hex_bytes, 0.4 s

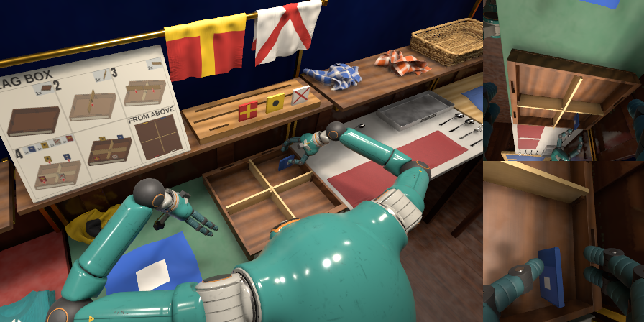R 213 900 923, -63 75 23, -40 -56 72, 39, tips 0 -29 146, 12 28 147, -12 28 147. L -122 771 533, 36 86 36, -65 -5 76, 126, tips 0 75 145, 12 -74 147, -12 -74 147. Base. Camera 1795, 1 71 70, 100 -2 0

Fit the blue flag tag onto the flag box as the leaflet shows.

6FC8117A68C69EE891B05800800800800800800800800800800800800800800800000800800800800800800800800800800800800
